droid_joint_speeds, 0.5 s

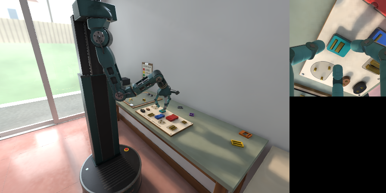R joints -54 8 115 23 -89 151, 267 331 53, -2 1 -100, 0 -100 -1, 48, tips 0 -32 152, 28 16 152, -28 16 153. Torso joints 648. Base. Camera 875 -290 463, -75 56 -36, 60 80 0

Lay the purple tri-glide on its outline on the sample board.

[0.00, 0.02, 0.04, 0.00, -0.06, 0.02, 0.54, 0.000, -0.029, 0.008, 0.023, 0.013, 0.006, -0.023, 0.013, 0.006, 0.000, 0.000, 0.000, 0.000]
